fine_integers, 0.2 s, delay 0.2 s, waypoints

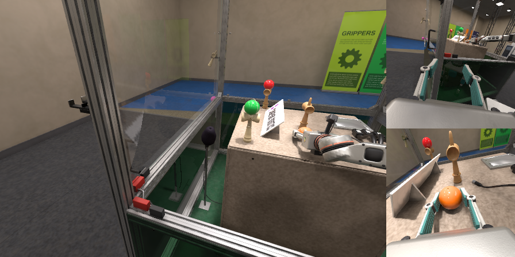R 629 -778 953, 77 -58 -28, -60 -80 0, 57. L 509 243 904, 38 -93 0, -93 -38 0, 75. Camera 185 -39 1314, 82 -38 -43, -42 -91 0
62949,-77807,95327,21302,-7130,16008,5712,50931,24340,90380,14912,-10064,14893,7461

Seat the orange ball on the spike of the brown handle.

63276,-78253,101475,21283,-7124,16022,4790,50933,24338,90409,14904,-10063,14896,7459
